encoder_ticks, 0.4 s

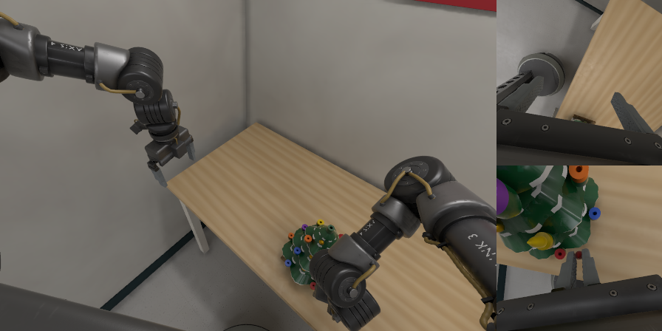R joints 75 3 -141 127 -75 -56 -127, 324 -185 108, 34 -6 -94, -16 -99 0, 11. L joints 114 38 -126 110 -64 11 49, 501 301 337, 0 0 -100, 94 -34 0, 110. Torso joints 938. Base. Camera 128 16 813, 66 13 -74, 19 -98 0
2898,2086,448,3497,1193,1406,597,11,3348,2476,609,3298,1321,2173,2602,110,938,0,0,2048

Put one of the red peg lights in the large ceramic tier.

2911,2049,482,3479,1200,1438,528,8,3346,2476,609,3298,1323,2171,2602,110,940,0,0,2048
